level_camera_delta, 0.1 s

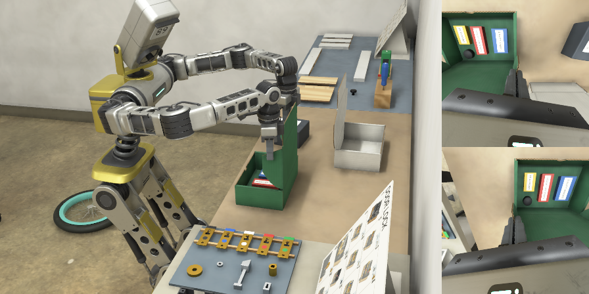R 104 789 1464, 1 100 0, 9 0 100, 2. L 183 789 1693, 0 100 0, 53 0 85, 2. Base. Camera 989, -3 46 89, 100 6 0

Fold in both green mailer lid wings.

R490504512498527490498 L484504495495474491498 B500500500
